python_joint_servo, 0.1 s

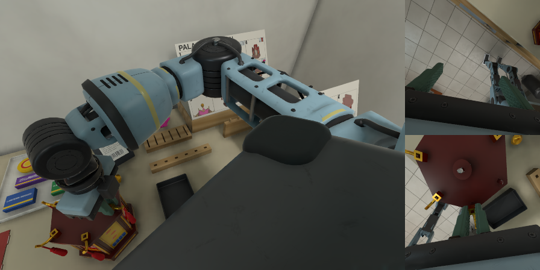R joints 108 19 -96 108 89 -85 49, 397 -30 977, 0 0 -100, 64 -77 0, 13. L joints 130 90 -82 132 -69 112 -134, 279 403 1147, 0 0 -100, 0 -100 0, 110. Torso joints 473. Base. Head -45 46. Camera 125 -57 1394, 49 -49 -72, -71 -71 0
right.servo_j([1.889, 0.340, -1.672, 1.891, 1.552, -1.476, 0.860])
right.gripper.move(0.013)
left.servo_j([2.273, 1.569, -1.436, 2.301, -1.203, 1.958, -2.336])
left.gripper.move(0.110)
torso.move(0.473)
base.move(0.000, 0.000, 0.000)
head.move(-0.785, 0.809)

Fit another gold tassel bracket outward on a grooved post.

right.servo_j([1.878, 0.339, -1.679, 1.889, 1.540, -1.469, 0.860])
right.gripper.move(0.009)
